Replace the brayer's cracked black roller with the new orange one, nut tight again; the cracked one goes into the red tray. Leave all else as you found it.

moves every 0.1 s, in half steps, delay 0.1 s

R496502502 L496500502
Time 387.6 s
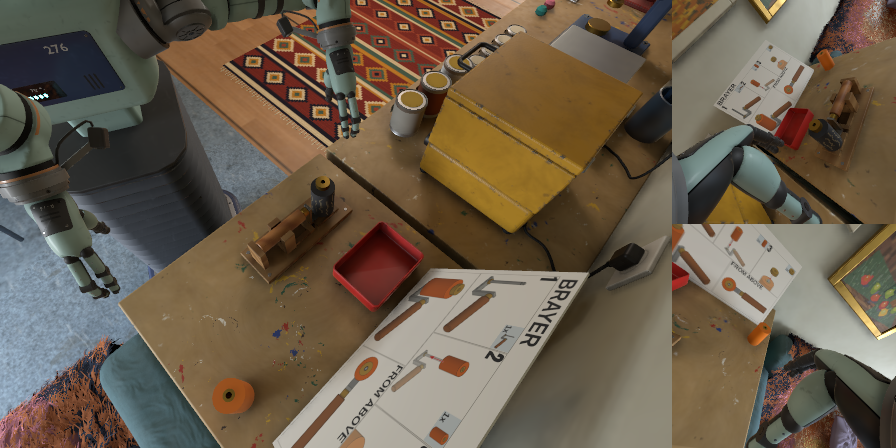C562 R422615294500600500538500407081t513490603i518589604m503590605e343549299 L505615368500600500463500593081t513510603i518411604m503411605e489603456

B501502505
B504507517
B508514533
R505502502 B511520548
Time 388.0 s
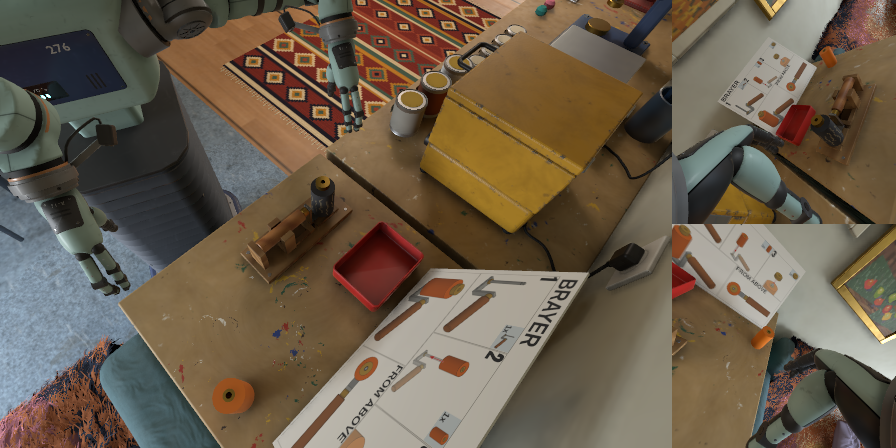C562 R425615295500600500540500408081t513490603i518589604m503590605e347549298 L507614371500600500460500592081t513510603i518411604m503411605e490603459

B513525558
B514528564
L499502504 B514528567
B514527564
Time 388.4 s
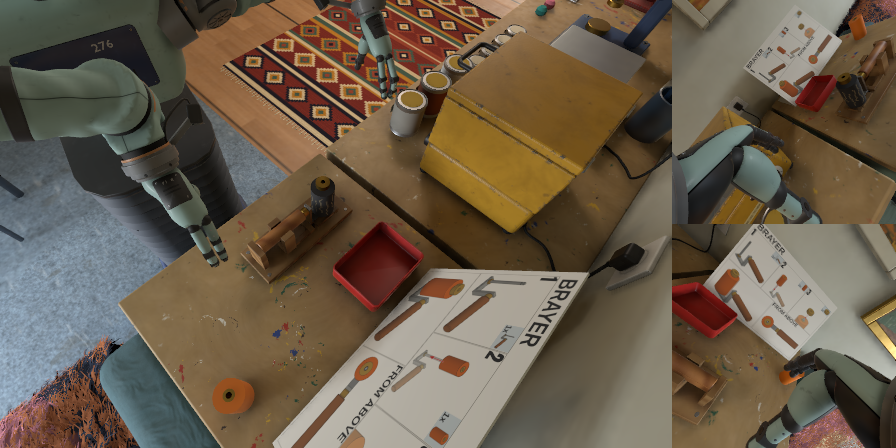C562 R460615307500600500557500418081t513490603i518589604m503590605e377549295 L525615398500600500443499582081t513510603i518411604m503411605e490603477

B512524556
B510519544
B507512530
B503505514
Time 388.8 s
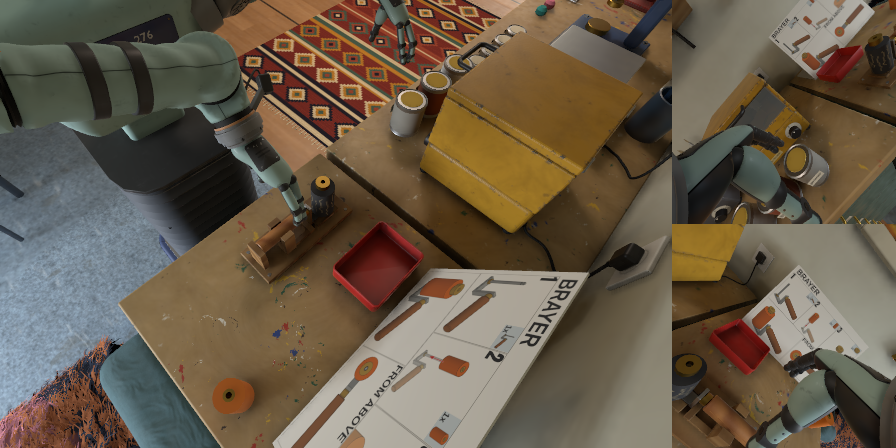C562 R484615322500600500569500428081t513490603i518589604m503590605e406549297 L534615422499600500431500573081t513510603i518411604m503411605e486603496

hold
hold
hold
hold
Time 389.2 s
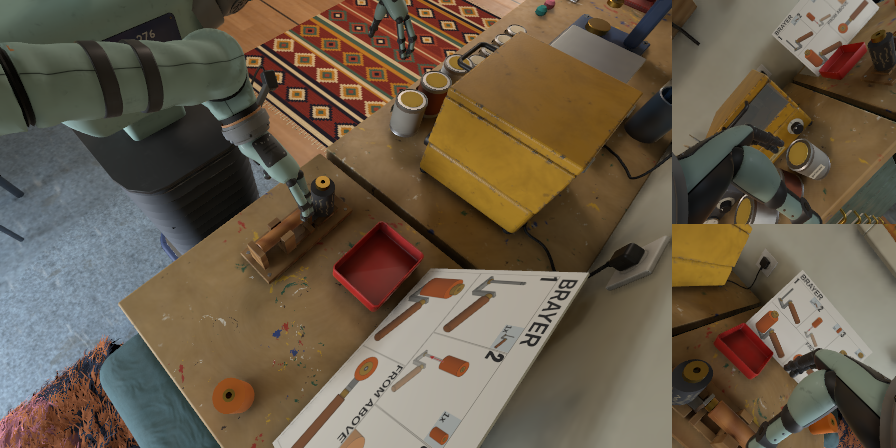C562 R484615323500600500570500429081t513490603i518589604m503590605e410549298 L533615423500600500430500572081t513510603i518411604m503411605e485603499

hold
hold
hold
hold
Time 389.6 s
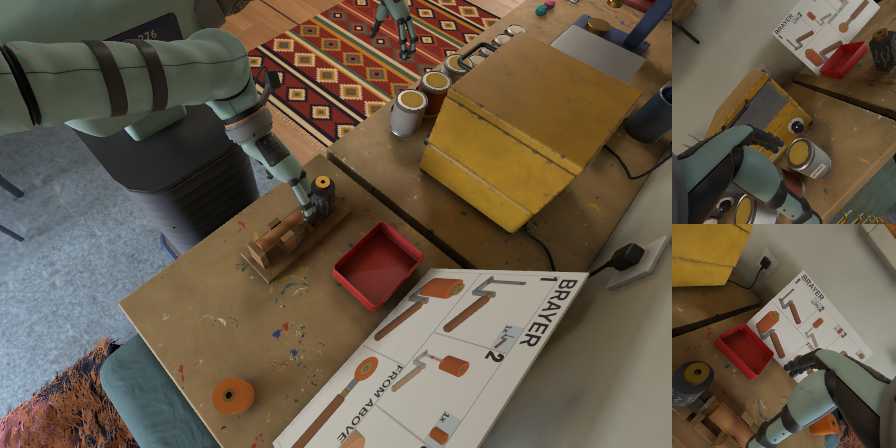C562 R485615323500600500570500428081t513490603i518589604m503590605e410549298 L534615424500600500430500572081t513510603i518411604m503411605e485603499

hold
E499500
E483498
E455495
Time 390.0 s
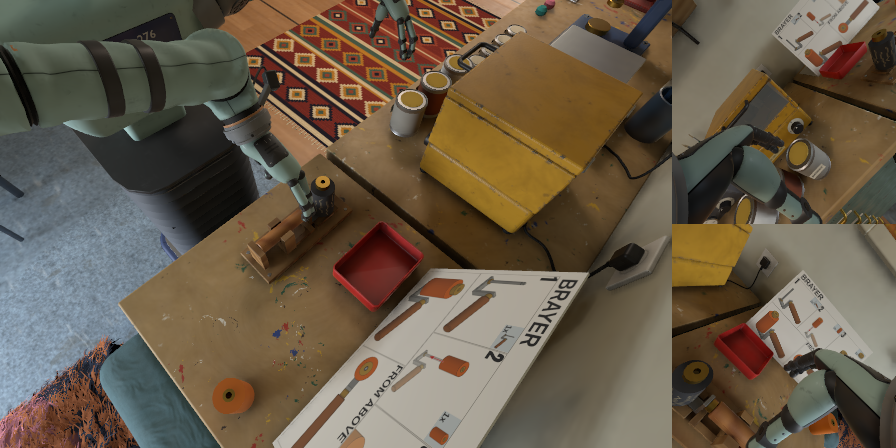C562 R485615323500600500570500428081t513490603i518589604m503590605e410549298 L534615423500600500430500572081t513510603i518411604m503411605e486603499

E423491
E404489
E406489
E429492
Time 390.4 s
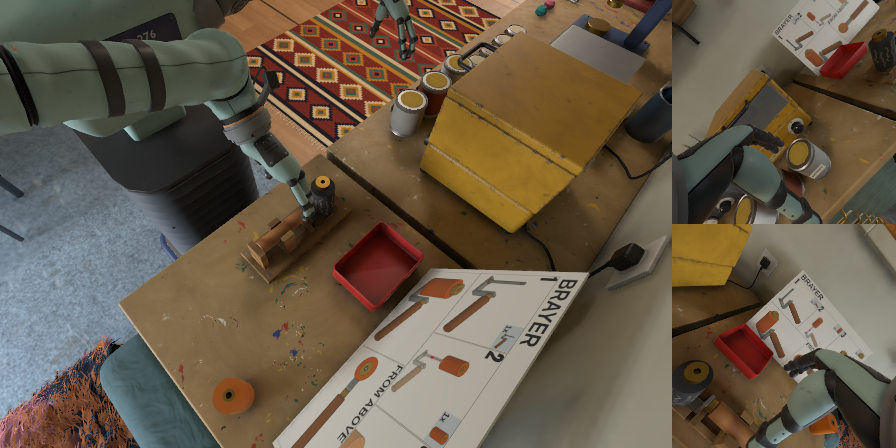C562 R485615323500600500570500428081t513490603i518589604m503590605e410549298 L534615423500600500430500572081t513510603i518411604m503411605e485603499

hold
hold
hold
hold
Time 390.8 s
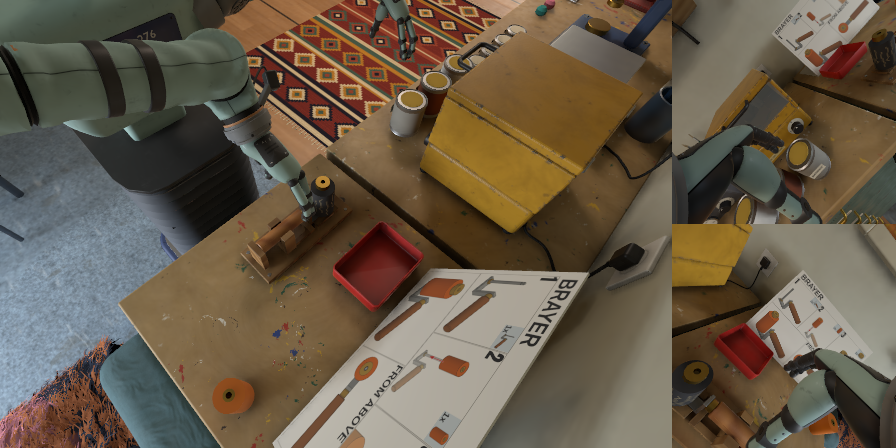C562 R485615323500600500570500428081t513490603i518589604m503590605e410549298 L534615423500600500430500572081t513510603i518411604m503411605e485603499

hold
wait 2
R493504504508494495500t500505501i500495501m500494500 L487502480493514493500t500495501i500505501m500506500
R488508508516486487500t500511501i500489501m500489500 L475504454485530488500t500489501i500511501m500511500
R486510507519486485500t500511501i500488501m500488500 L464506433477542484500t500489501i500512501m500512500
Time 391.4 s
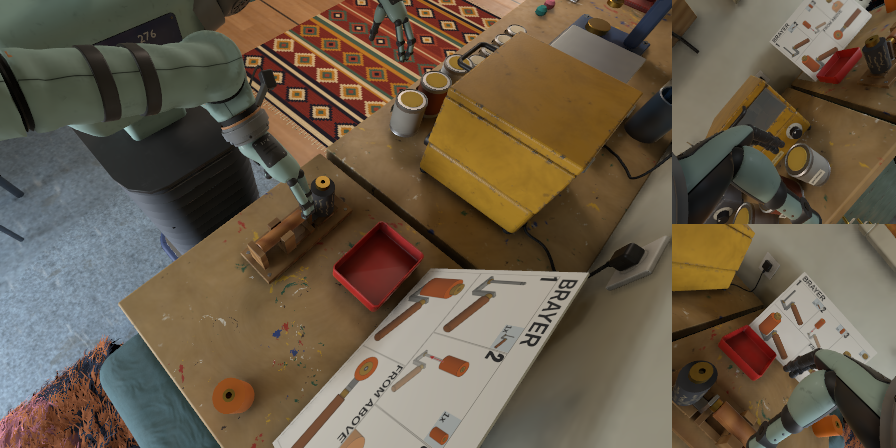C562 R484615324503600504572501431081t513493604i518585605m503586605e409550296 L532615420503600496436505577081t513507604i518415605m503414605e485605498

R485510507520486487500t500512500i500489500m500488500 L457508416472550482500t500488500i500511500m500512500
R488510508521484489500t500511500i500489500m500488500 L455508405473550489500t500489500i500511500m500512500e530558459
R488512508521484489500t500511500i500490500m500489500 L452508400480544494500t500495500i500502500m500502500
R488512508522486490500t501513499i500493499m500495499 L451504396489534498500t501477497i500514499m500508499
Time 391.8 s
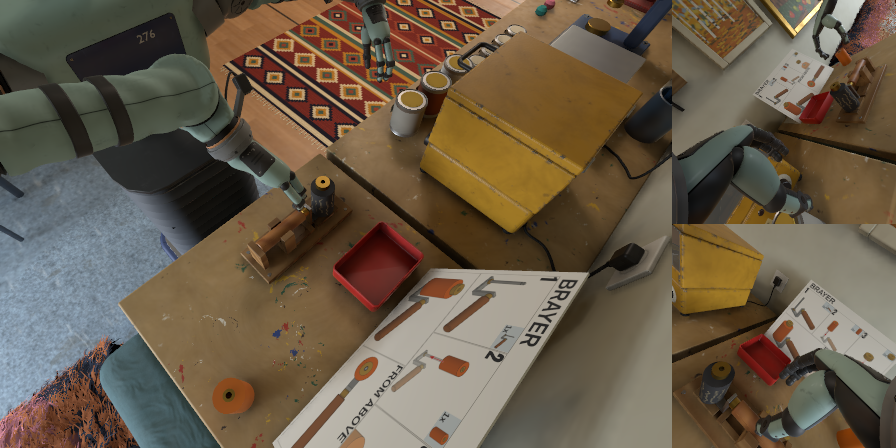C562 R483617326510598518579503439054t513506605i518572606m503573605e402557287 L525617403509597479464523590054t513494605i518428606m503428605e489617492

R488512508522486490500t500501500i500499500m500499500 L452500393499524498500t500497500i500503500m500503500
R487512506522486490500t500502500i500497500m500498500 L449498392508516502500t501484497i500512498m500509499e589420435
R487512509521486491500t501519496i500485498m500491499 L449498392515508505500t499507501i500496500m500500501e591390419
R490516507519488492500t499500500i500499500m500498500 L457498404517502504500m500499500e580416403
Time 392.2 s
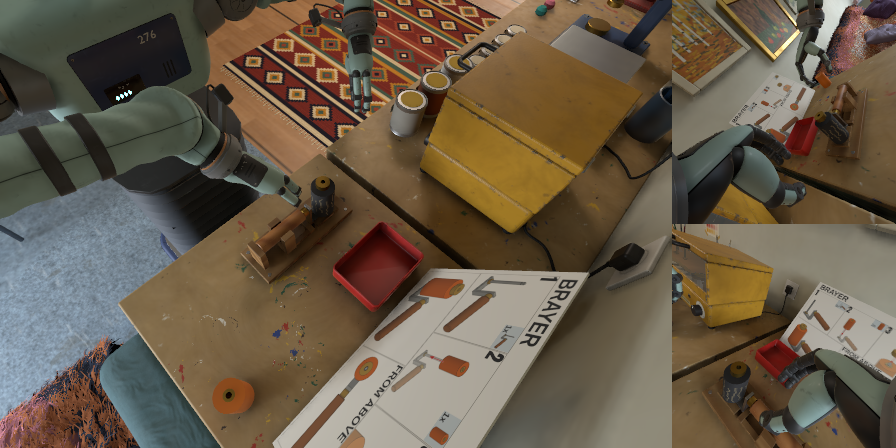C562 R480619329514592537586506450039t513514604i518565605m503566605e395565280 L513617377504598479483522596030t513480603i518439605m504435605e506608480

R490520507519490492500 L463496417517500504500e568482381
R491526508516490495500 L460496414517502504500t500504500i500498500e561516360
R493536507512492497500 L457498404519502504500m500499500e551508343
R495540503508496497500t501498500m500501500 L457504409517504504500e531502353
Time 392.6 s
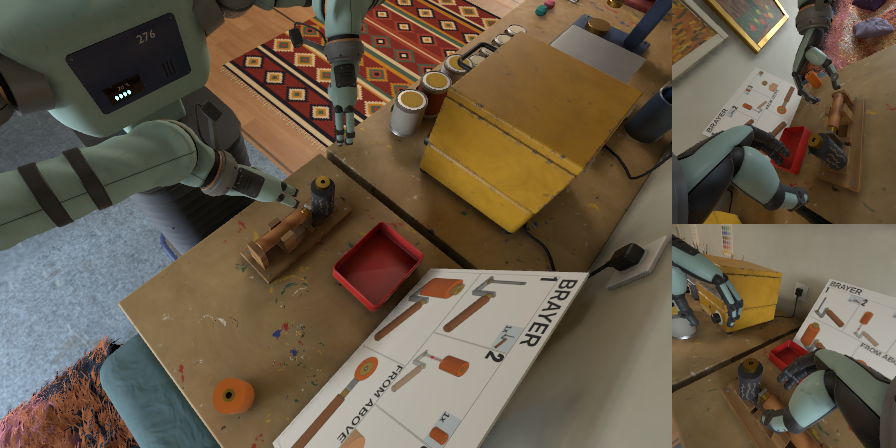C562 R479623330515586548590508457037t512515604i518564605m503565605e391573277 L506617360501600491483509598043t512488605i518432605m503433605e521599455

R496536501 L465514427510504501500
R496526501 L477522453504504499500
R498516504500500500500 L485522474500504500500
R498512504 L491516487
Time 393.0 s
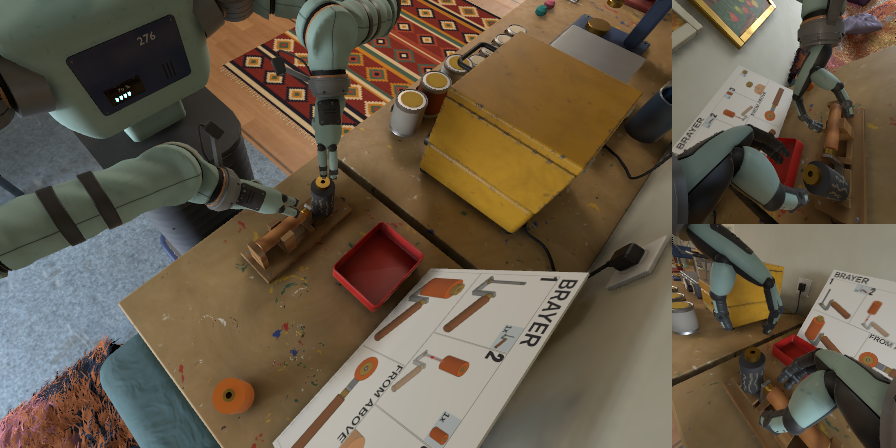C562 R479631330515584551591509459040t513513604i518565605m503565605e391579275 L499620343500600501487499599044t512489605i518432605m503432605e526600431

R498510504 L496512493
R498508501 L497508495500502500500
hold
hold
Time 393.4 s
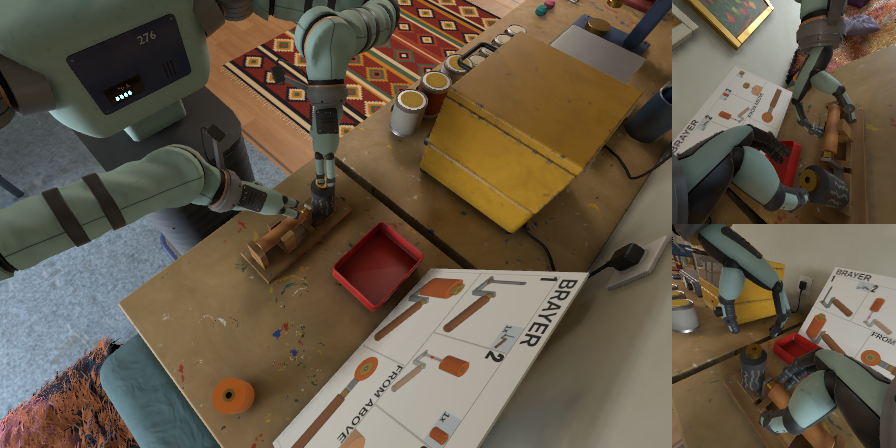C562 R479632331515584551591509459040t513513604i518565605m503565605e391580275 L498622342500600501488499599044t512489605i518432605m503432605e525603428

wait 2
L498502501
R497502502
L497504502
hold
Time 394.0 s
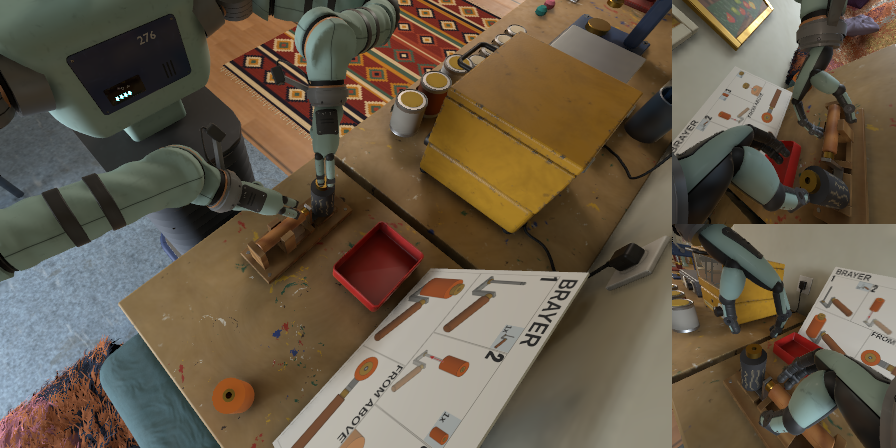C562 R479632331515584551591509459040t513513604i518565605m503565605e391580275 L498622342500600500488500599044t512489605i518432605m503432605e525603428

hold
hold
R497516502500498500500 L497516502t500498500i500501500
R498528501 L495532503t501490499i500506500m500503500
R497530499500498500500 L497534502500498500500t500498500i500502500m500502500
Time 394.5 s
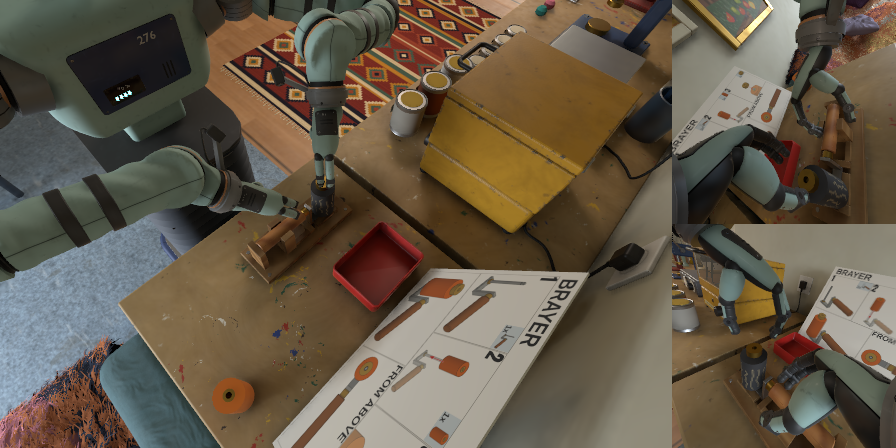C562 R479634331514584552591509460040t513513604i518565605m503565605e391581275 L498624342500600500488500599043t512488605i518433605m503432605e525604429

R497526499 L497530502t501491499i500506500m500504500
R498522501 L497528502t500503500i500499500m500501500
R498520501 L498526501499498498500
R497518502 L498516501
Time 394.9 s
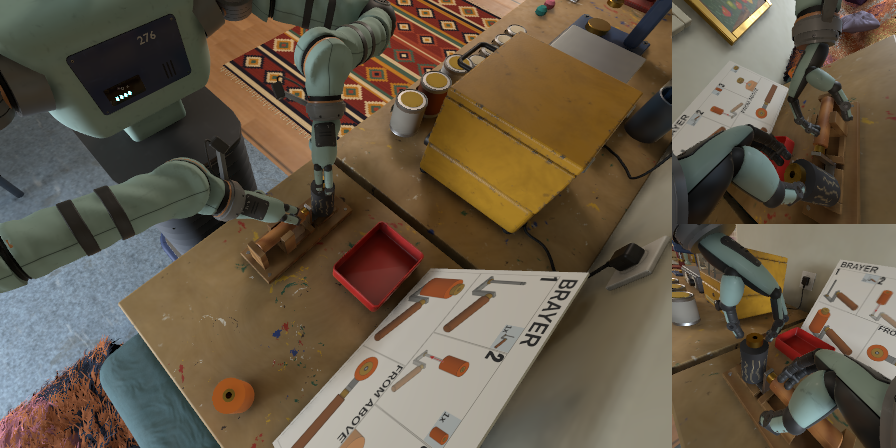C562 R479638331514584552592509461039t513513604i518565605m504564604e392585275 L498631342499600500487500599032t513481604i518438605m504436605e524608430

Rm499503502
Rm498504503
Rm498505504 Lt500498500i500503500m500503500
L500502500t500495500i500505500m500505500
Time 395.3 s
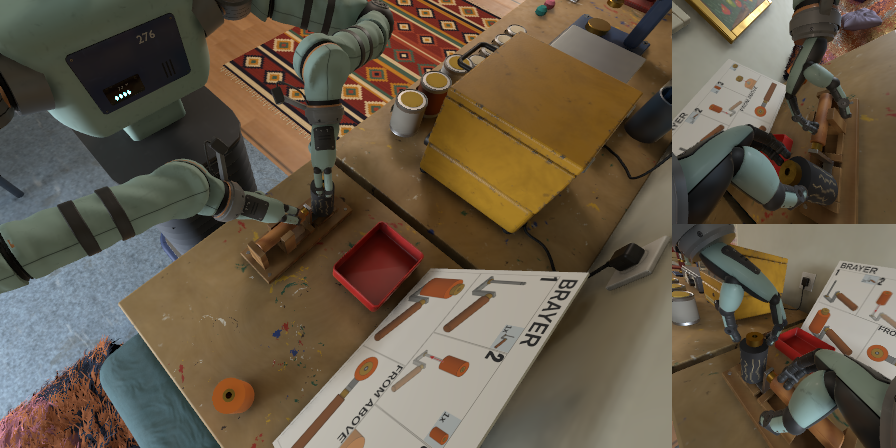C562 R479639331515585551592507461038t513513604i518565605m505563603e391585275 L498633342500600500486500599038t513486604i518435605m504435605e524610430

Rm498507504 Li500505500
Rm497507504 Lt500496500i500505500m500505500
Rm497508504 Lt500497500i500505500m500505500
Rm497508504 Lt500497500i500505500m500505500
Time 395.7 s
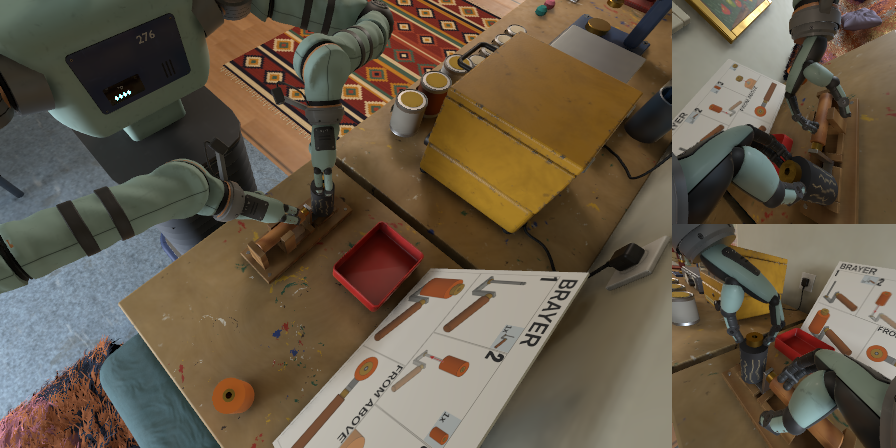C562 R479639331515585551592507461038t513513604i518565605m505562604e391585275 L498633342500600500486500599028t513481604i518441605m504441605e524610430

Rm496509504 Lt500497500i500506500m499500500
Rm496510503 Lt500496500i500500499m500499500
Rm496511503 Li500499500
R498518501m496511503 Lt500495499i500507498m500503499
Rm496511503 Lt501484494i499517495m500508497
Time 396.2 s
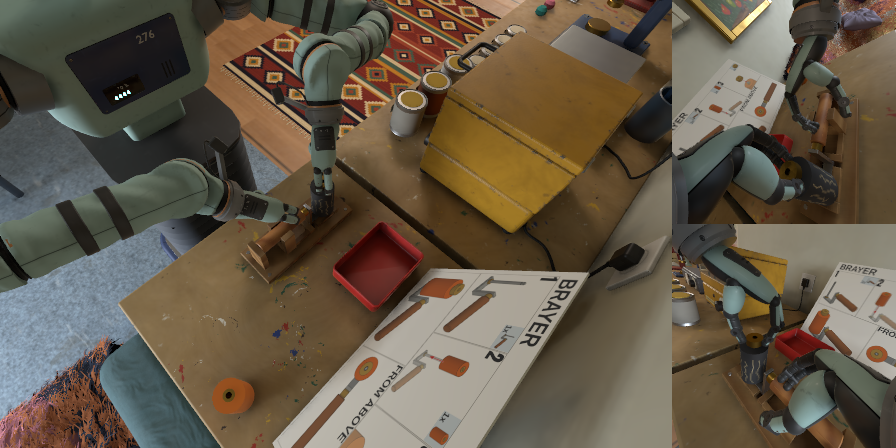C562 R479639331515585551592507461038t513513604i518565605m504563605e391585275 L498633342500600500486500599023t513478604i518443605m503442605e524610430

Rm495512503 Lt502479493i499519494m500510497
Rm495513503 Lt502477491i499520493m501510497
L500500500500492500500t503474490i499521492m501510497
Rm495514503 L500500500500480500500t503471487i498522491m501511496
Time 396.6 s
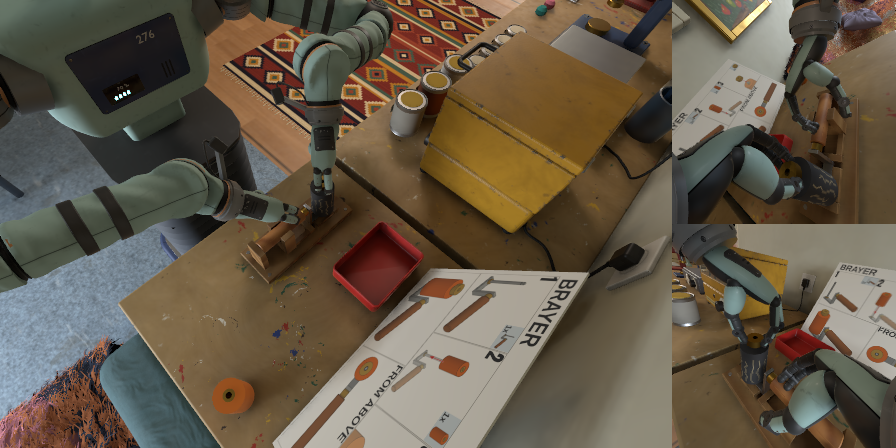C562 R479639331515585551592507461039t513513604i518565605m504563605e391585275 L498633342500600500486500599018t513476604i519446605m503444605e524610430

L500502500500456500500e502486477
Rm495515503 L500502500501432502500i495520491
L502502499501420502500t505472487i495519491m500513494
Rm495515503 L502502499502416499500
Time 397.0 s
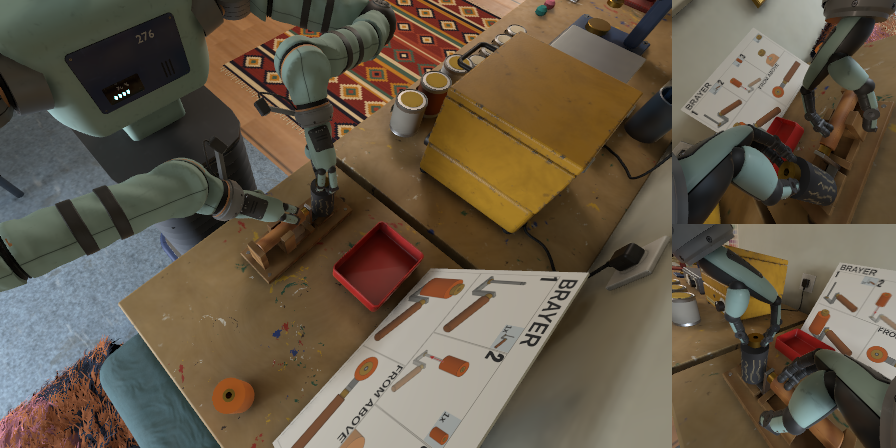C562 R478638331515585551592507461039t513513604i518565605m503564605e391585275 L497633342499600500449499586016t508474603i522449605m504441606e525607426

L503500501502416499500t512473487i494517492m500516493
L503500498501422497500
Rm496516503 L503500498501444497500t516475489
L503498501500468500500t517474488i491516492
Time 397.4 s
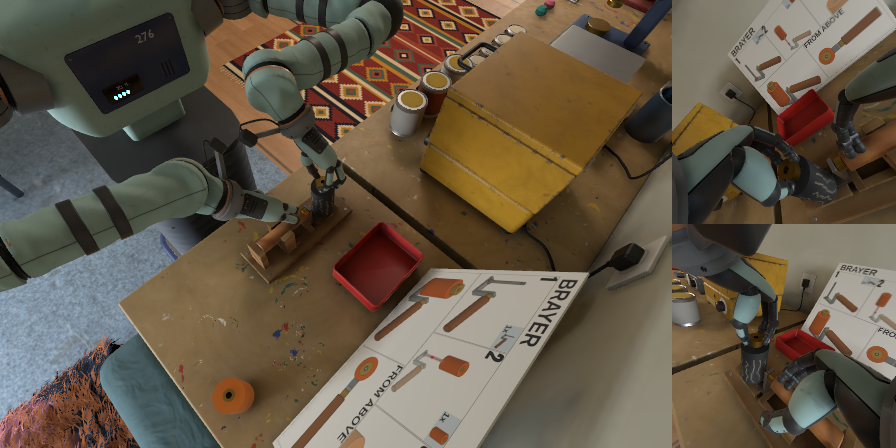C562 R478638331515585551592507461039t513513604i518565605m503564605e391585275 L498633342500600500410500544013t505472602i525452604m504442605e524594411

Le497486488
Rm495516503 L503500501t516473487i491518491
Li490520489m500514494
Rm495517503 Lt513479491i491518491m500511496
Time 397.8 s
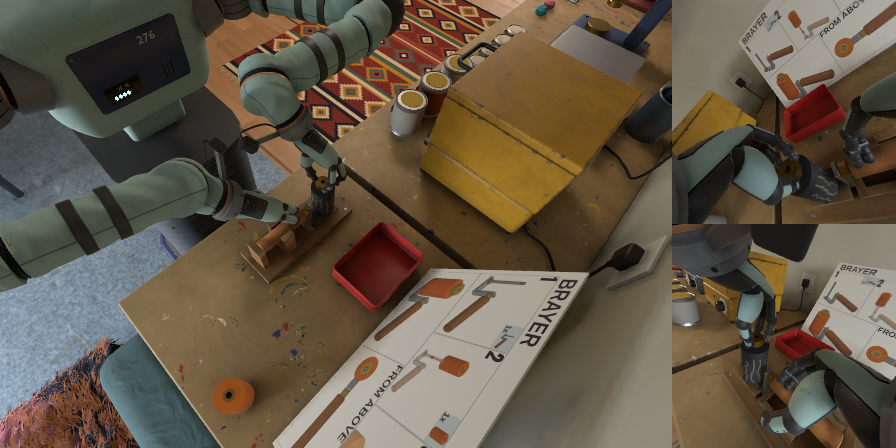C562 R478638331515585551592507461039t513513604i518565605m504564605e391585275 L498633342500600500406500535016t512474603i523448605m503444605e524590408

Lt510481493i495518493m502508497
Lt507482493
Rm495518503 L499502498500494500500t504481493
L499502498500488500500t501482493i498518493m502506497
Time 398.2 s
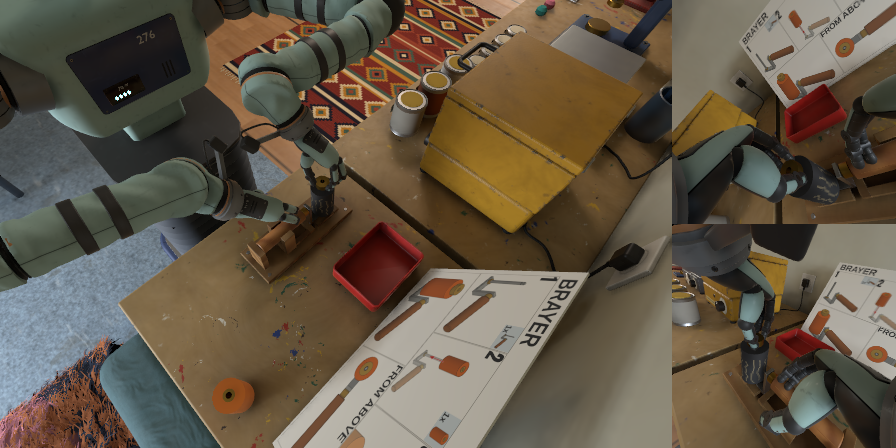C562 R478638331515585551592507461039t513513604i518565605m503564605e391585275 L498633342500600500406500534016t522474603i518446606m503446605e524590408

L497502499502478499500t498485495i499515495m501505498e491452479
Rm495519503 L494504499503466501500t497487496i499514495m500504498e476400463
L492504498501460502500t496488497i499513496m500503499e448338450
Rm495520503 L496504501501456502500t496489497i500512496e411308444
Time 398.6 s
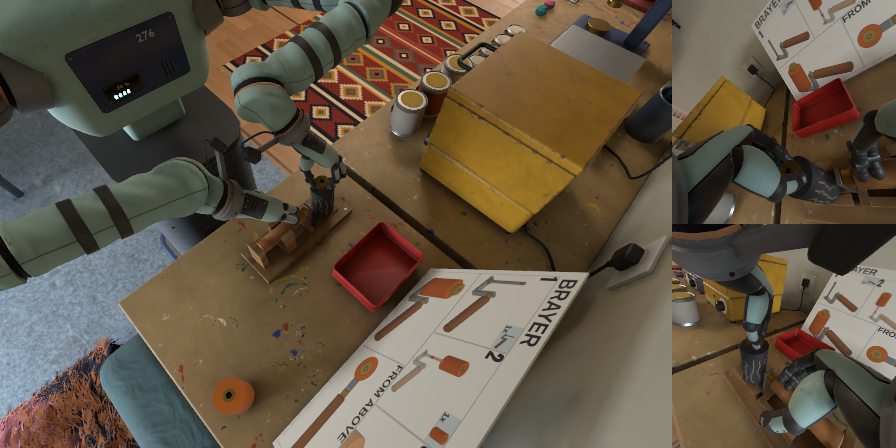C562 R479638331515585551592507461039t513513604i518565605m503564605e391585275 L498633342500600500401500515017t520474604i517445606m503445604e521578403

Rm496521503 L498504501501446502500t498491497i500512496e367316431
L502504503503428501500t498491497e334356417
Rm496521503 L506502501500424500500t499494498i499507498m501503499e352414427
Rm495522502 L504500499499446498500t500498500i500501500m500501500e409464456
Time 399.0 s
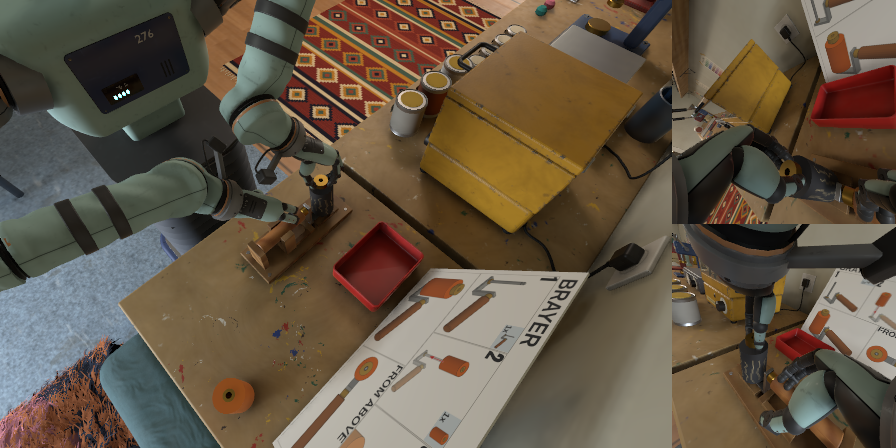C562 R478638331515585551592507461039t513513604i518565605m504564605e391585275 L498633342500600501405500470018t518476604i518446605m503445605e495541388

R503516501 L503502501500474500500t501500500i500499500m500499500
R503510501 L504502502500490500500t501501500i500498500m500499500e484496494
R504504499 L501502502500500500500t500501500i499498500m500498500
R502498499 L498502501500510500500t499502500i499498500m500497500
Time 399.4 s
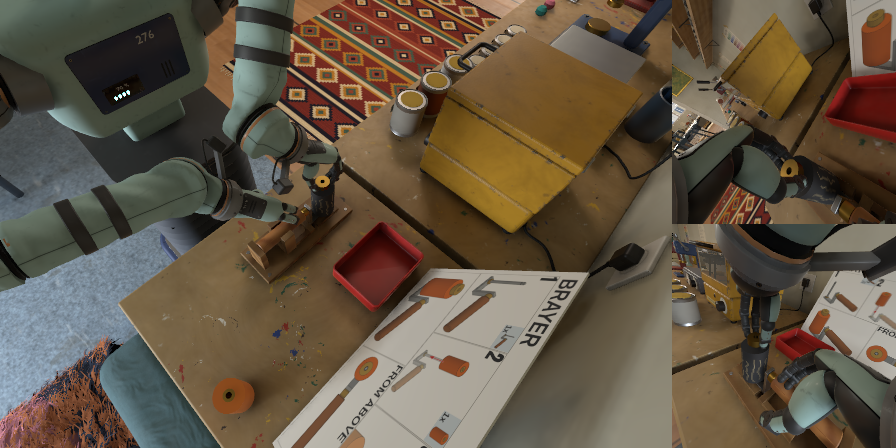C562 R478638331515585551592507461040t513513604i518565605m503566606e391585275 L498632342500600500412500453021t519477604i518443606m503443605e483537382

R502496499m497517501 L498502501500530500500t497506500i500494500m500494500
Rm502493499 L499502503500568500500t496506500m500496500
R497498507m504484499 L499500506500596500500t496504500m500497500
Rm503485498 L496502505498606501500t497502500i500500499
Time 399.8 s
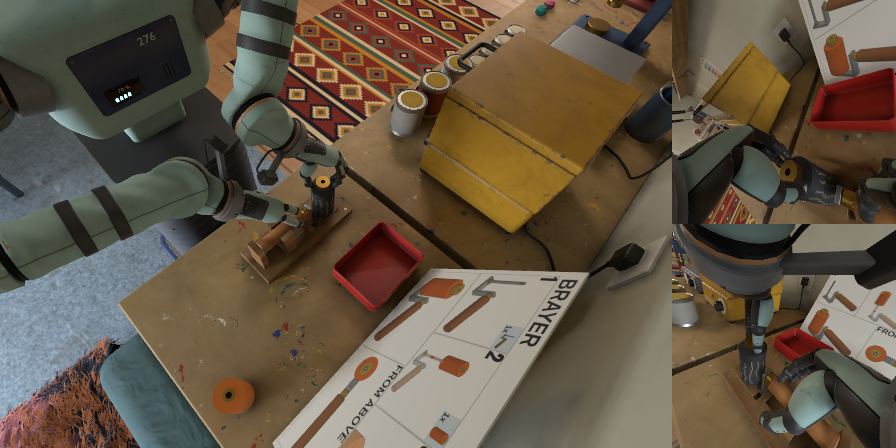C562 R479637330514584552592509461046t513513604i518565605m501578607e391584275 L499632342500600501401500488032t516483604i518437606m503438605e485535386

Rm502491498 L496504505499610503500e609536594
L498504501499610503500t498501500i500501500
L504504502498608501500
Rm500499500 L501504504498610501500
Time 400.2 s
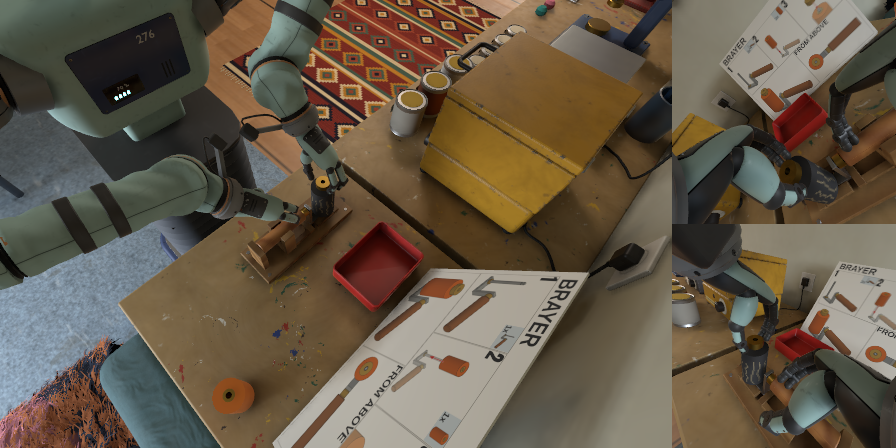C562 R479637331514584552592509461040t513513604i518565605m504566605e391583275 L498633342499600501424499565034t513484604i518437605m503437605e505540405

L498502504497602499500
L498502504498580501500
L498502501499562503500e499496520
R497502499 L498502501499558503500
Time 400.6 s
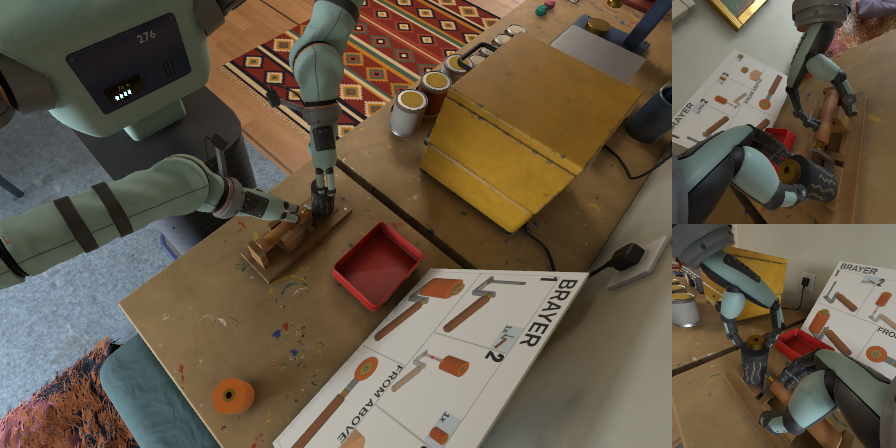C562 R479637331514585552592509461040t513513604i518565605m504565605e391583275 L498633343500600501483499598034t513484604i518437605m503437605e514547422

L500502500498554501500e494492499
L501502497497550499500
L498504501499552498500
L498504504500552500500
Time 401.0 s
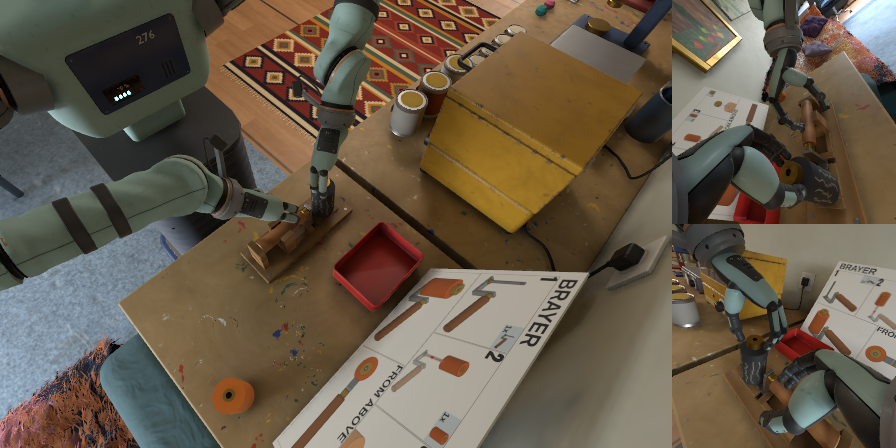C562 R478637331514584552592509461040t513513604i518565605m504565605e391583275 L498632342500600500523500597034t513484604i518438605m503437605e514547424

L499502506501556502500
L499502503500578500500
L496502501498600501500t500497500i500504500m500503500
L496502501499608503500t500496500i500505500m500505500e517578441
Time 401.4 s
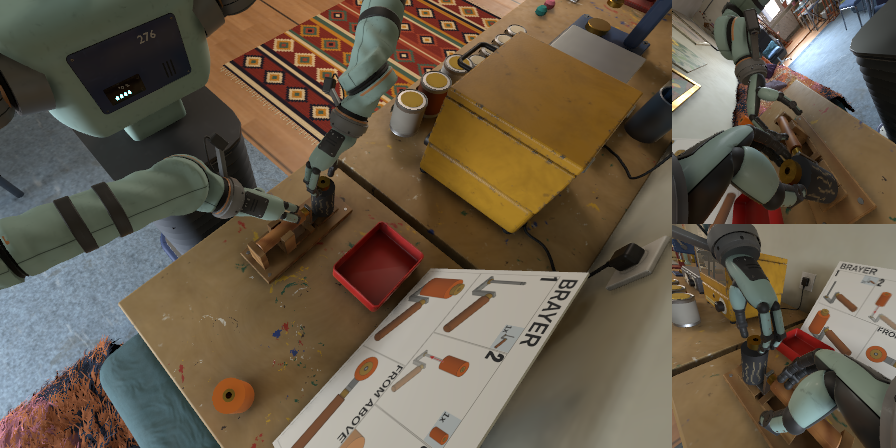C562 R479637331514585552591509461040t513513604i518565605m504565605e391583275 L499632343501600501562499579034t513484604i518438605m503437605e522564427

L497502499501602502500i500505500e508572432
L498504501500568500500t500496500i500506500m500505500
L498504501500530500500i500504500m500505500e499522472
L497502502502504499500t500497500i500501500
